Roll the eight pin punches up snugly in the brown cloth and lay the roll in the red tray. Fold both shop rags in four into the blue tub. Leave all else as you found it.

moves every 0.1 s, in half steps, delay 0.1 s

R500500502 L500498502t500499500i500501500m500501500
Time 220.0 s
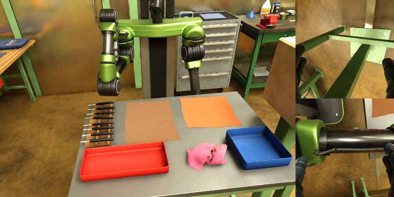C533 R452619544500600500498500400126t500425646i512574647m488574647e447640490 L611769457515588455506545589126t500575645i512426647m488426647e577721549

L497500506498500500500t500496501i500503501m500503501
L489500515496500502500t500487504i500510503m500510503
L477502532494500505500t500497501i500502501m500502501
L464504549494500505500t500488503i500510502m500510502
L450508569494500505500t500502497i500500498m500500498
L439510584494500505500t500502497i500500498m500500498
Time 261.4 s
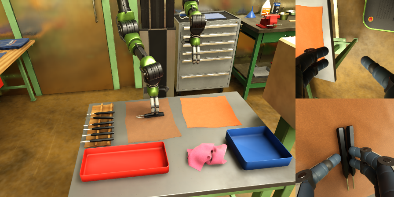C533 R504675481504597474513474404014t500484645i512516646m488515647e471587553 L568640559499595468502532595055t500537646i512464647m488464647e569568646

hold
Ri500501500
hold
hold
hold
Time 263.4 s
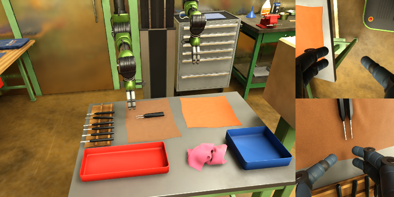C533 R473666481505595470511470405025t500478646i512521647m488520647e461592565 L568640559499595468502532595055t500537646i512464647m488464647e569568646

R380502502
R382504502500504502500
R390504504
R410506504502502502500
R432508502502502502500
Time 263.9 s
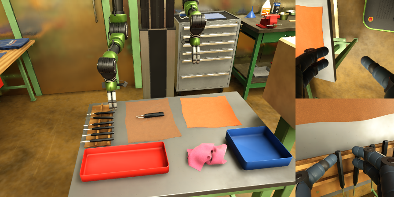C533 R449666482504595470510470405025t500478646i512521647m488520647e456592566 L568640559499595468502532595055t500537646i512464647m488464647e569568646

R458510502504502502500
R478514500504502502500
R490518501506500501500
R494522501506500501500
R496524502506500501500
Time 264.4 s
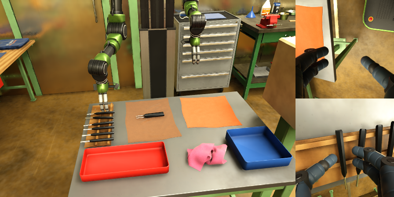C533 R440669482503596473509472404025t500478646i512521647m488520647e454591563 L568640559499595468502532595055t500537646i512464647m488464647e569568646

R498524500506500501500
R498520500506500501500
R500516500506500501500
hold
hold
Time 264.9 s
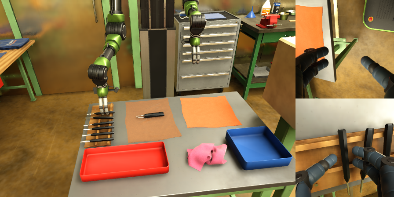C533 R439674482502597477509477403025t500478646i512521647m488520647e454590559 L568640559499595468502532595055t500537646i512464647m488464647e569568646

hold
hold
Rt500505500i500495500m500494500
hold
Rt500505500i500495500m500494500
Rt500505500i500495500m500494500
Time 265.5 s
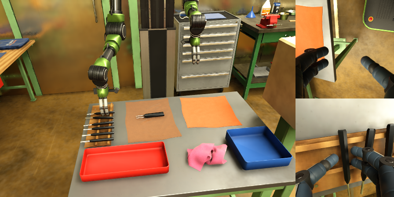C533 R439674482502597478510478403018t500482646i512517647m488516647e454590558 L568640559499595468502532595055t500537646i512464647m488464647e569568646

Rt500505500i500495500m500494500
Rt500505500i500495500m500499499
Rt500501500i500499500m500497499
Rt500507497i500495498m500492497
R500500502t500513494i500491496m500487496
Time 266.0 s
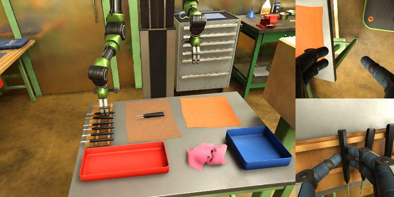C533 R439674482502597478510478403011t500486646i512513647m488513647e454590558 L568640559499595468502532595055t500537646i512464647m488464647e569568646

Rt500517492i500488495m500485494
Ri500488495
Ri500487495m500485494
hold
hold
R500492502498500500500
